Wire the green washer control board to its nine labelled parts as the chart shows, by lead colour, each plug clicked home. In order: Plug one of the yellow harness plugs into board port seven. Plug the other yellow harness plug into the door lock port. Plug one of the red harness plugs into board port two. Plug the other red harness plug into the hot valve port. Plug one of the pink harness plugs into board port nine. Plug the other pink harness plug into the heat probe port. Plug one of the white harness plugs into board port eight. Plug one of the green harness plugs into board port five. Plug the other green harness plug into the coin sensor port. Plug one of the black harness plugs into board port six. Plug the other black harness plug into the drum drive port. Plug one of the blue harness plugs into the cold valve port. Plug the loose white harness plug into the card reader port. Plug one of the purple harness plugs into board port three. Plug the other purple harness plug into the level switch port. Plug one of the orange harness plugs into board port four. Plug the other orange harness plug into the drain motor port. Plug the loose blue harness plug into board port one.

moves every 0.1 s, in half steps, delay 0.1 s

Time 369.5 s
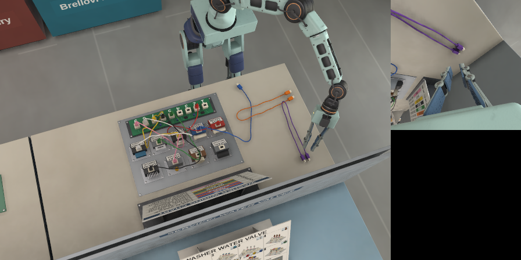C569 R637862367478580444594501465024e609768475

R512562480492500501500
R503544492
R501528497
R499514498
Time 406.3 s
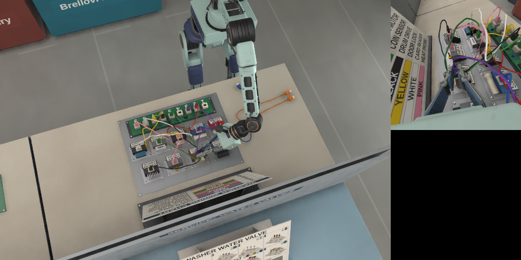C569 R517865362427564476469500595011e551764444

R510500504
R510500504
R510500503
R512500504
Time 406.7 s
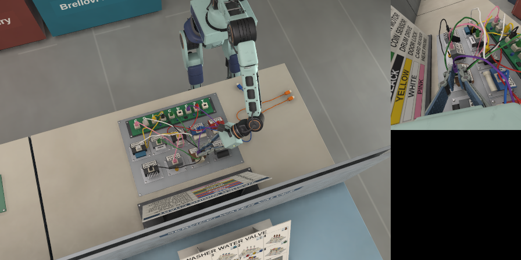C569 R519865363427564476469500595011e552764445

R512500504
R510500503
R507500501
hold
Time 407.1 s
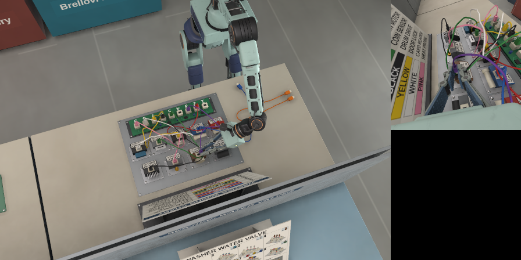C569 R521865364427564476469500595011e553764445

hold
R496500500
R490498497
R490498496
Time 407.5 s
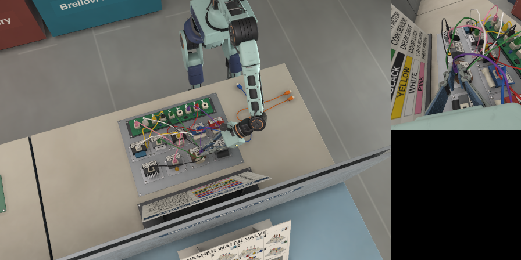C569 R521865364427564476469500595011e553764445

R492498497
R496498500
hold
hold
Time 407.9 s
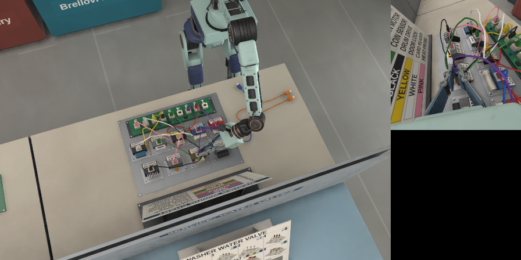C569 R519865363427564476469500595011e552764445

hold
R500496500
R500492500
R505492502
R510494503
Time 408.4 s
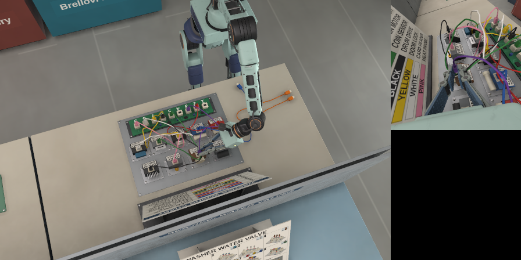C569 R519863363427564476469500595011e552763445

R515496505
R517498506
R517504506
R515506505
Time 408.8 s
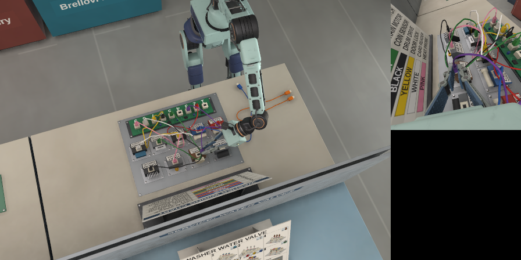C569 R522863364427564476469500595011e554762446

R508510503
R503510501
R499506498
R495502498
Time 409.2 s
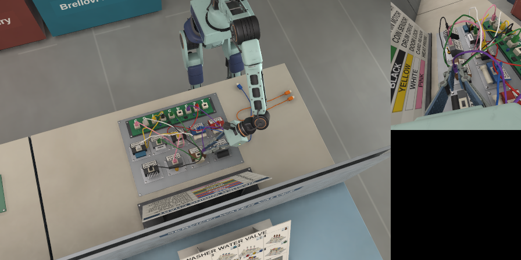C569 R524865365427564477469500595011e555763445

R488502496
R481502495
R480500493
R478498494
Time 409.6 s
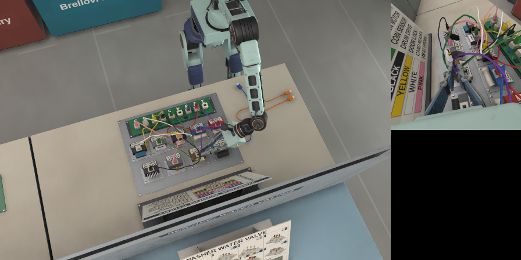C569 R521865364427564477469500595011e554764445

R477500492
R477500492
R478500494
R478500494
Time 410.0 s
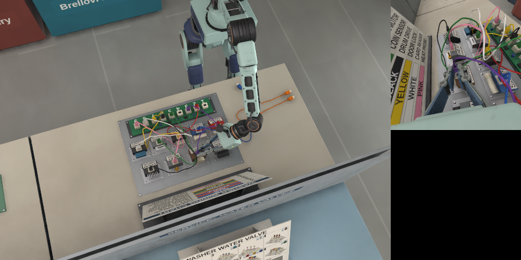C569 R516865362427564477469500595011e552764445

R478502494
R479502491
R482500492
R483500494
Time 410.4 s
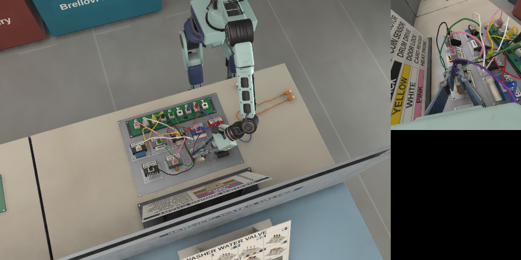C569 R512865360427564477469499595011e550765444

hold
hold
R510496503
R519494505
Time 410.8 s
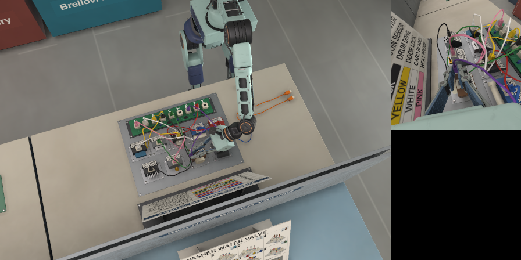C569 R510865360427564477469500595011e549765444

R527494509
R528496510
R527498509
R523500508e505498502
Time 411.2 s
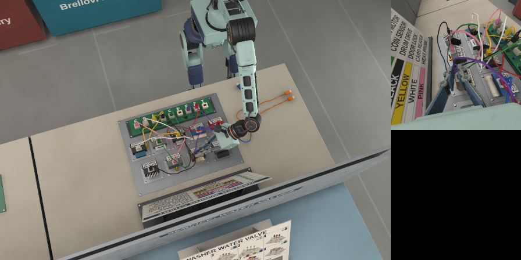C569 R516864362427564476469500595011e551764445

R516502507
R510502503
hold
R503500501
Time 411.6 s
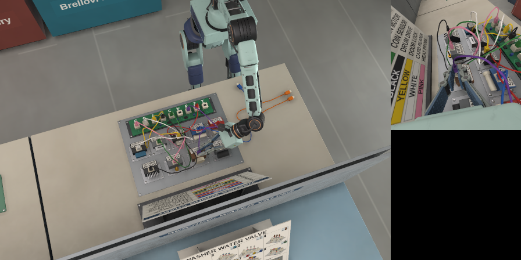C569 R519864363427564476469500595011e552764445

hold
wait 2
R502502499500498500500
R502506499501498502500
R500506500
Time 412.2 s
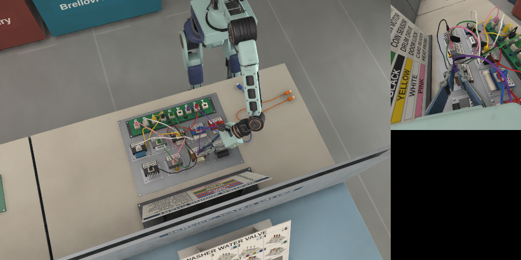C569 R519865363427564476469500595011e552763445

R498504501
R496502500
R497502497
hold
